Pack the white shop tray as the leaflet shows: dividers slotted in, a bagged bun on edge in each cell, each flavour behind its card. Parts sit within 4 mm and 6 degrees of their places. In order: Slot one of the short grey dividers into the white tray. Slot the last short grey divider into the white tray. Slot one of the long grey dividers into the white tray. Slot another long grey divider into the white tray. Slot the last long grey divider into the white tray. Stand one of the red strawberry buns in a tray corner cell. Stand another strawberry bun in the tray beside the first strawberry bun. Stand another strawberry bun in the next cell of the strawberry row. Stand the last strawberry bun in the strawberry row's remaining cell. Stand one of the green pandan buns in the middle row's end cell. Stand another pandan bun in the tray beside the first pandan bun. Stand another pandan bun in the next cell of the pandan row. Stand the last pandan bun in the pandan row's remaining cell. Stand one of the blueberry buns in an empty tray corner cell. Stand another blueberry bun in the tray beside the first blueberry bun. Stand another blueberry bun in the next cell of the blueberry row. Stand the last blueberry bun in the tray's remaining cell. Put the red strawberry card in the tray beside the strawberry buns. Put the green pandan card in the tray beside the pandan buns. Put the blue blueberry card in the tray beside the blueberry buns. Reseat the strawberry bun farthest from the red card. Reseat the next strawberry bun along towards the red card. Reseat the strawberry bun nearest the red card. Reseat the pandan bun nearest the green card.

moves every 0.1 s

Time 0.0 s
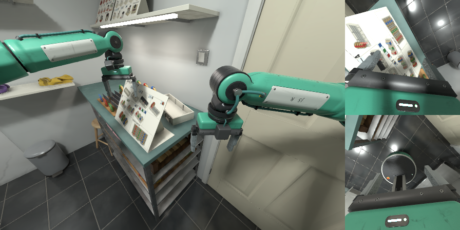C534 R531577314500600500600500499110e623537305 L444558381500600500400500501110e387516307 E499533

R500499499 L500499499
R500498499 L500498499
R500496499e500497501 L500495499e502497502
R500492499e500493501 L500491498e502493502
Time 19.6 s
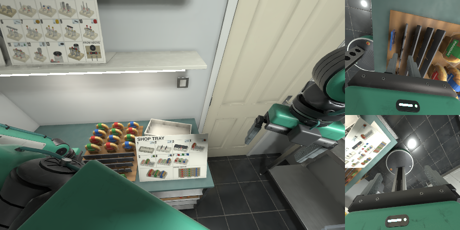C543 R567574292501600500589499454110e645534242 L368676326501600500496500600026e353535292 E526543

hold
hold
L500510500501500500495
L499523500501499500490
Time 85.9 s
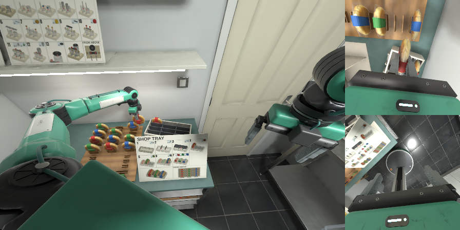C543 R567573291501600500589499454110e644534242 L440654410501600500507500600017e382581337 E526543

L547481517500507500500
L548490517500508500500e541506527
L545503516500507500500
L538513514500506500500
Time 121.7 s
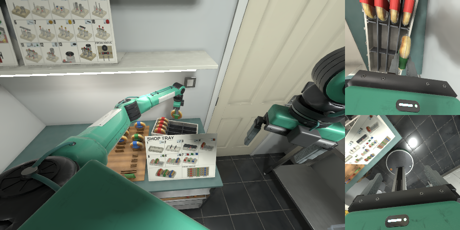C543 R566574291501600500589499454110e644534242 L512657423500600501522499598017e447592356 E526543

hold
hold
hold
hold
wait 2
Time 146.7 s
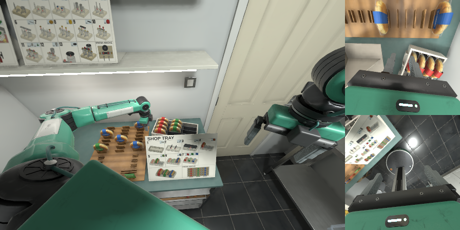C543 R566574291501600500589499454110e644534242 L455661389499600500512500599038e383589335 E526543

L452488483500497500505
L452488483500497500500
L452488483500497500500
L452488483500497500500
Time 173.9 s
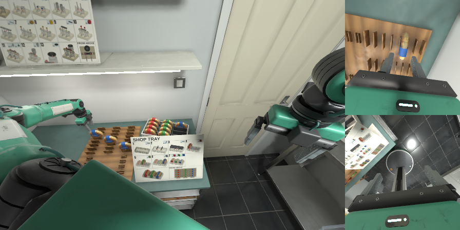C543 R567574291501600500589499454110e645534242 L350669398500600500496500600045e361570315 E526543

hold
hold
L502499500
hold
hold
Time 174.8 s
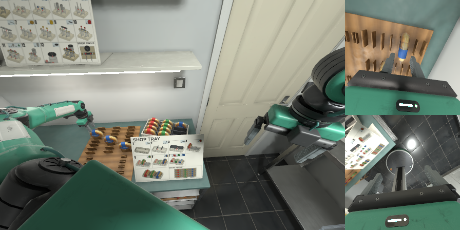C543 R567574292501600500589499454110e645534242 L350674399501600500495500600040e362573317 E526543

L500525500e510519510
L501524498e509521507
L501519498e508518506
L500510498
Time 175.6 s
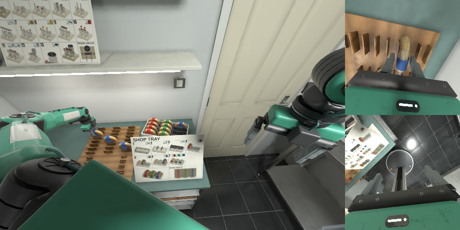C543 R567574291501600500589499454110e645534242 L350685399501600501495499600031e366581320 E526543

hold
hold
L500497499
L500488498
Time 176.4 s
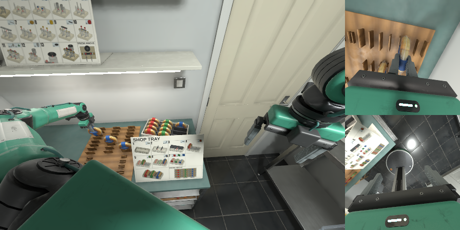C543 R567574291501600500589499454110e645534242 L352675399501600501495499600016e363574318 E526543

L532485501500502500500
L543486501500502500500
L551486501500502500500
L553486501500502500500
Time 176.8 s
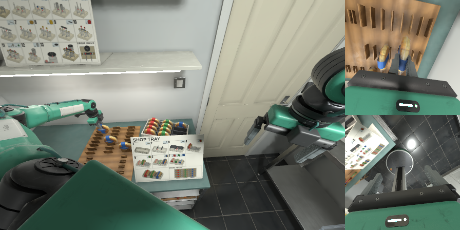C543 R567574292501600500589499454110e645534242 L372669399500600501498499600016e362570316 E526543

L553485502500502500500
L553486502500503500500
L553487502
L553487501499502499500
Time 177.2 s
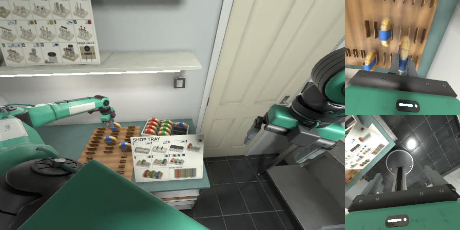C543 R567574292501600500589499454110e645534242 L395664400500600501501499600016e363572318 E526543

L554486502500503499500
L553487502500503500500e513511515
L553487501500502500500e516510519
L554487501500502500500e518513519
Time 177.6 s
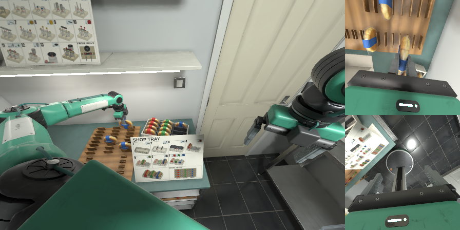C543 R567574291501600500589499454110e645534242 L418658401500600501505499600016e368576324 E526543

L554487502500503500500
L554487502500503500500
L553487502500502500500
L553487501500502499500
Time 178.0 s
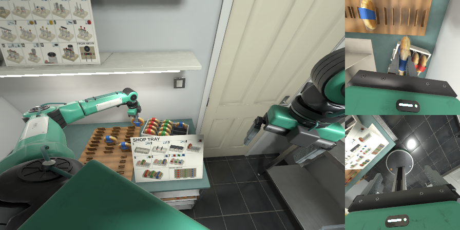C543 R566574291501600500589499454110e644534242 L441653402500600501509499600016e377582332 E526543

L554487501500503499500
L553487501500503500500
L553488502500502500500e535509524
L554490502500502500500
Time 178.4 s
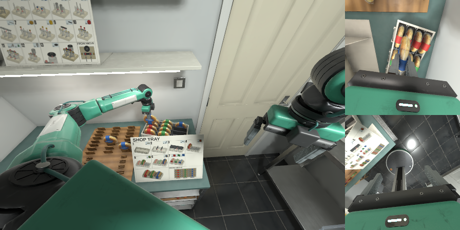C543 R566574291501600500589499454110e644534242 L464648403501600500513499599016e390587341 E526543

L554491502500503500500
L554493503500503500500
L554495503
L554497503500502500500
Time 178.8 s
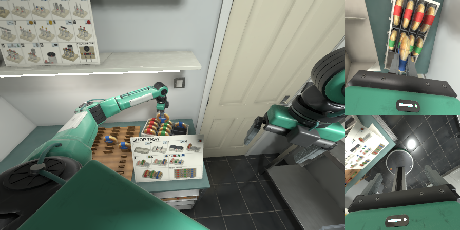C543 R566574291501600500589499454110e644534242 L488646404500600500516500599016e408591349 E526543

L554498504501503500500
L554502504501503500500
L552507503501502500500e550503511
L544514502500502500500
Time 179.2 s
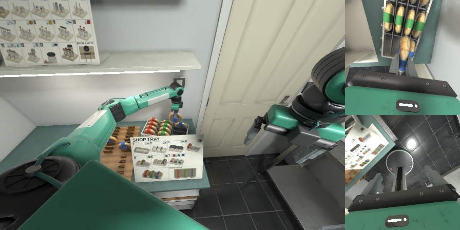C543 R566574291501600500589499454110e644534242 L511648405500600500520500598016e429593354 E526543

L534519502500502499500
L520522501
L508520500
L501511499501500500500
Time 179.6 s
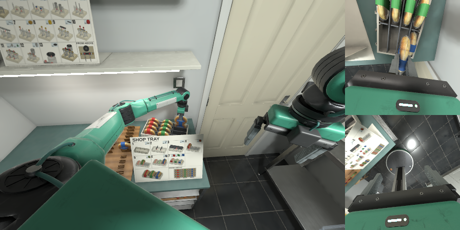C543 R566574291501600500589499454110e644534242 L518657406500600500521500598016e439596354 E526543

hold
L499499499
hold
hold
hold
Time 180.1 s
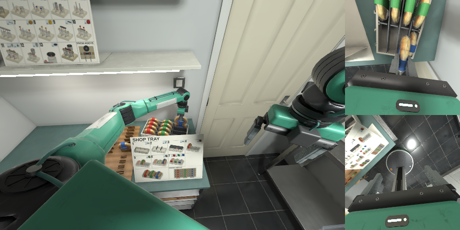C543 R566574291501600500589499454110e644534242 L519657406500600500521500598016e440597354 E526543

L499499498
L498499498
hold
hold
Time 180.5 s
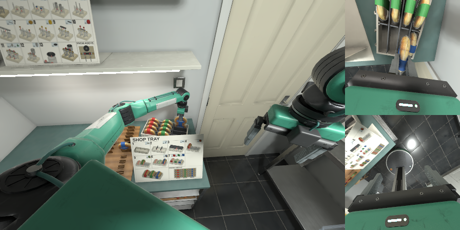C543 R566574291501600500589499454110e644534242 L518657406500600500521500598016e439597354 E526543

hold
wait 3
L500507497499501499500
L500516496498501498500
L499525497
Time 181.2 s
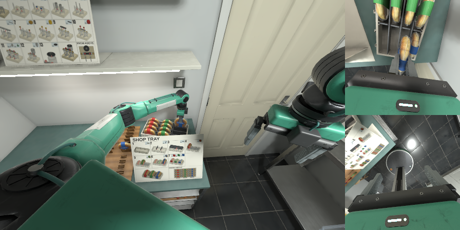C543 R566574291501600500589499454110e644534242 L518661405502600499522501597016e440599353 E526543

L499529499
L499533499
L500533499500500500505
L500527499
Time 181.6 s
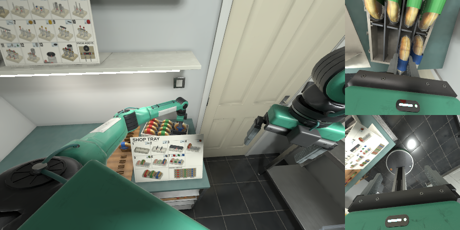C543 R566574291501600500589499454110e644534242 L518677405502600498522502597022e443604351 E526543

L500520498
L500514498
L499510499
L499504499
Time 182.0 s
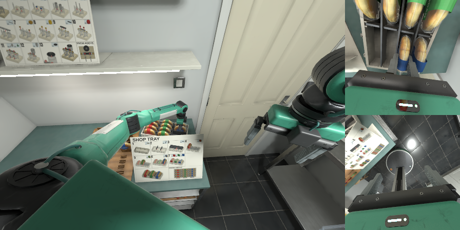C543 R566574291501600500589499454110e644534242 L518683405502600498522502597022e445607349 E526543

L499500499501500500500
hold
L499499499500500500510
hold
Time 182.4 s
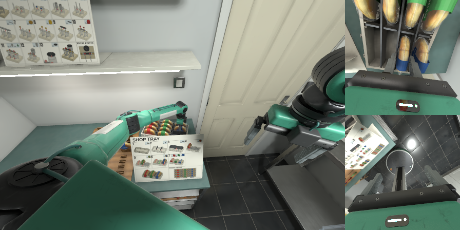C543 R566574291501600500589499454110e644534242 L518683406502600498522501597032e445607349 E526543

hold
hold
L500497498
L500487499e500492503
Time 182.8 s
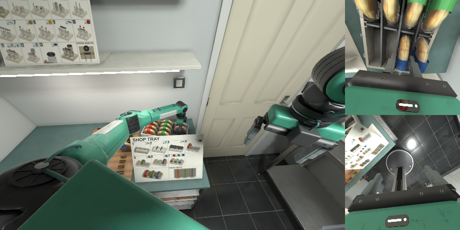C543 R566574291501600500589499454110e644534242 L518683405502600498522501597032e445607349 E526543

L498477499
L496470499
L492469498
L480469496500499500500
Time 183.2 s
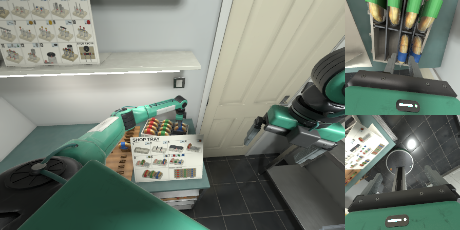C543 R566574291500600500589500454110e644534242 L516670405502600499522501597032e440603351 E526543

L467472493500498500500
L456477492500497500500
L450482491500497500500
L447486490499497500500
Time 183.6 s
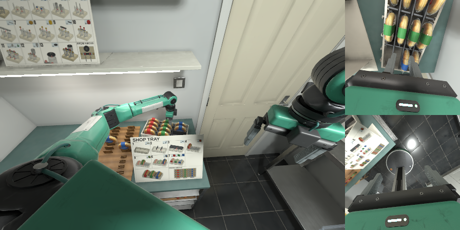C543 R566574291500600500589500454110e644534242 L499662403502600500519500598032e421599350 E526543

L447488490499497500500e455488489
L448490490500497501500e457486488
L448491490500497501504
L448493489500497500500
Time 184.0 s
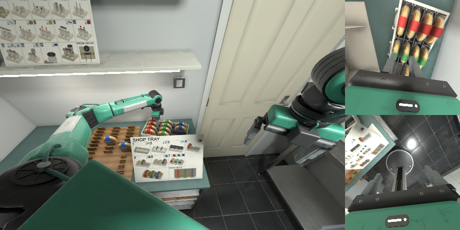C543 R566574291500600500589500454110e644534242 L473657399502600500513500599036e400593344 E526543

L447494489500497500500
L447495489500497500500
L448496489500497500505
L448497488499497501500
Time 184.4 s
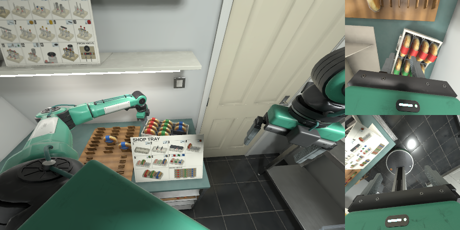C543 R566574291501600500589499454110e644534242 L450656395502600500509500600041e382586335 E526543

L447497488499497501500
L448498489500497500500
L448499488501497500500
L448500488500497501500
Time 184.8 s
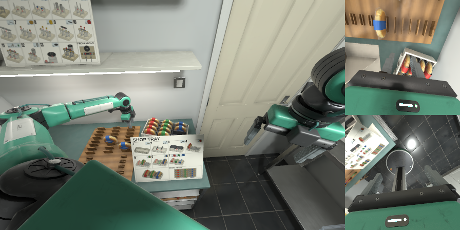C543 R566574291501600500589499454110e644534242 L427656392501600500504500600041e368577324 E526543

L447500488500497501503
L447502489500497500500
L448503489500497500500
L449506488500497501500
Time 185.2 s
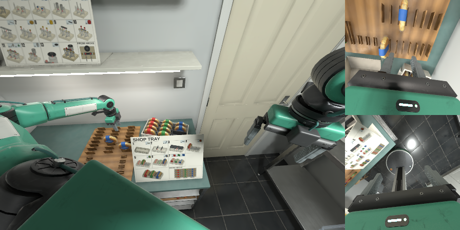C543 R567574292501600500589499454110e645534242 L403658388501600500500500600044e360566315 E526543

L449509488500497501500
L453514489500497500500
L460517491501497500500
L474519494
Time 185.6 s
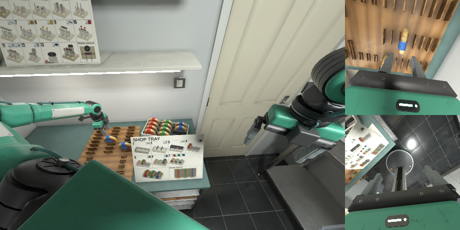C543 R567574292501600500589499454110e645534242 L384665385501600501495500600044e357560310 E526543

L487517496
L496510497
hold
hold
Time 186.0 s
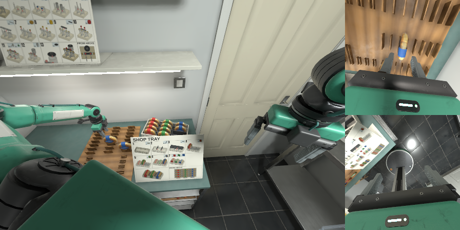C543 R567574292501600500589499454110e645534242 L382669384501600501495499600044e357561310 E526543

hold
hold
hold
L501499499
L502499499
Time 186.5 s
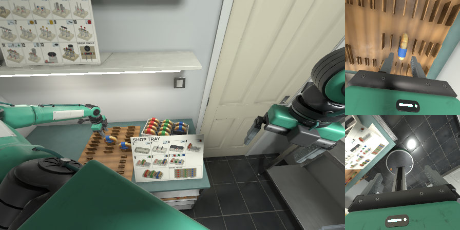C543 R567574292501600500589499454110e645534242 L382669384500600501495499600044e357561310 E526543

hold
L501498499
hold
hold
L500509498500500500497
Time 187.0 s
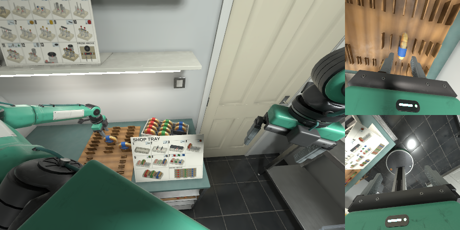C543 R567574292501600500589499454110e645534242 L383669384500600501495499600044e357561310 E526543

L500520498500500500496
L500526499
L500526500
L501524499
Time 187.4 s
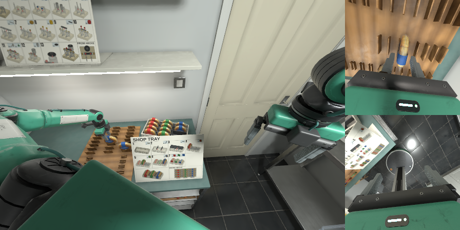C543 R567574292501600500589499454110e645534242 L383681384501600500496500600040e359567313 E526543

L501518498
L500509498
L500502498
hold
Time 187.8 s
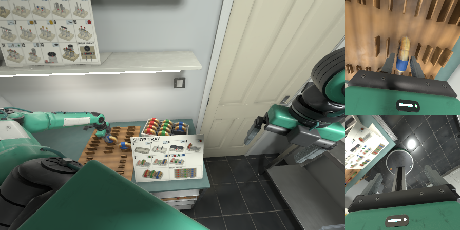C543 R567574292501600500589499454110e645534242 L383685384501600500495500600040e360570314 E526543

L501499499500500500475
hold
hold
hold
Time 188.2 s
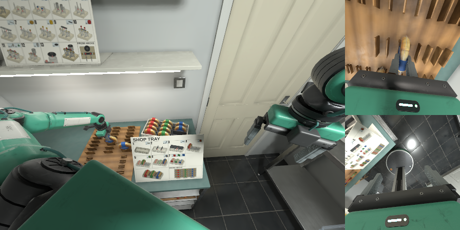C543 R567574292501600500589499454110e645534242 L383685384501600500495500600017e360571315 E526543

L500496498
L500488498
L501479498
L502475499
